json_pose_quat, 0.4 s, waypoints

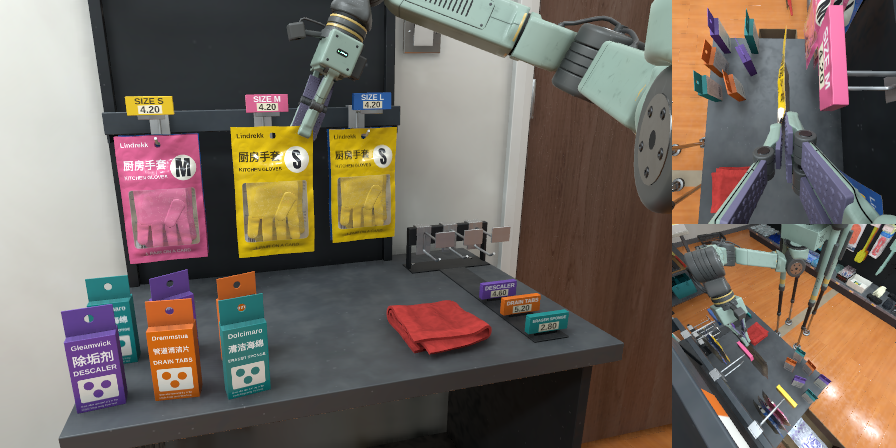R 756 125 1015, 9 41 -91, 98 -19 1, 1. Base. Camera 48 404 1056, 88 -41 -26, -43 -90 -2
{"arm": {"position": [0.756, 0.125, 1.015], "rotation": [0.134, -0.754, -0.621, -0.171], "gripper": 0.001}, "base": [0.000, 0.000, 0.000]}

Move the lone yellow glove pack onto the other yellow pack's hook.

{"arm": {"position": [0.717, 0.052, 1.015], "rotation": [0.138, -0.753, -0.621, -0.169], "gripper": 0.000}, "base": [-0.001, 0.000, 0.000]}
